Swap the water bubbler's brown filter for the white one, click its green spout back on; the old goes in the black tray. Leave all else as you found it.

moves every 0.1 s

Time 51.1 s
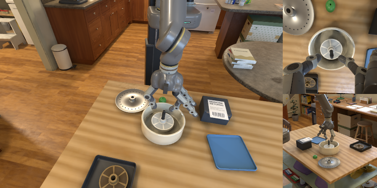C541 R521610362500600499598500480049t500463675i530621661m500535678r470624657e523465425

R477477529501499500500i500503497
R472493535501498500500i500505496
R470507538
R470515537501499500500
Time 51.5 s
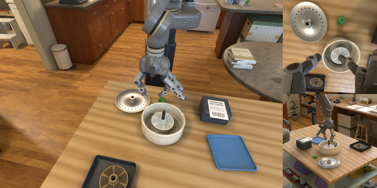C541 R510606377500600499598500482049t500463675i530622659m500535678r470624657e517457435

R471520536501499500500
R472523536501499500500
R472525535500498500500
R473527534
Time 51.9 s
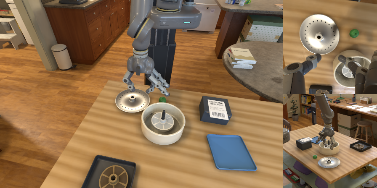C541 R499614391500600500599500484049t500463675i530624658m500535678r470624657e507459437

R476529531500499500500
R480528525500499500500
R487523516500498500500r500500499
R494516508
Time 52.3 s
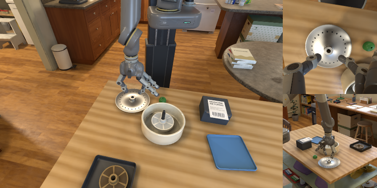C541 R488628403501600500599499486049t500463675i530624658m500535678r470624658e498465436

R499508502r500501499
hold
hold
hold
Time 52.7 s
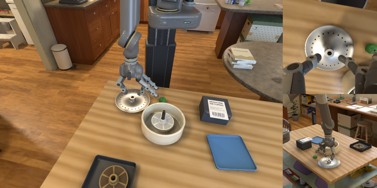C541 R488630404500600500599500487049t500463675i530624658m500535678r470625656e497467434

R500510500t500502500i500501499m500497500
R500519500t500510498i500499501m500485496r500495504
R500519500t500502500i500501499m500496500r500499501
R499514501t500512498i500499501m500484496r500496504
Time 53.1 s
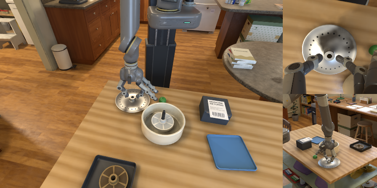C541 R488636404501600500599500487035t500468675i530623659m500527676r470622659e496472431

R500507501t500498501i500502498m500505502r500502498
Rm500506502
R500500500m500509503r500502498
Rt500497501i500503497m500504501r500503497
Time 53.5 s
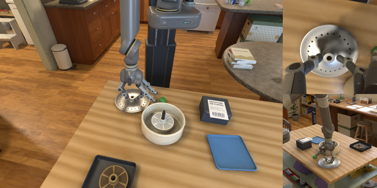C541 R488638404500600500599500487039t500468675i530622659m500530678r470620661e496473430

Rt500503500m500496500r500504496
R499500499t500504500m500494499r500504496
R499501499t500505500i500503497m500494500
Rt500505500m500495500
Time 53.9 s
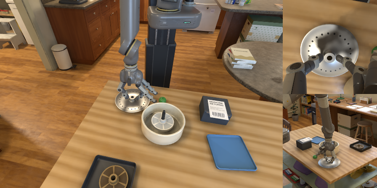C541 R488638404500600500599500487034t500470676i530622660m500527678r470620661e496474430

Rt500505500m500495500
Rt500501500i500503497m500499500
Rt500509497i500501499m500485495r500503497
Rt500518493i500498502m500472488r500499500
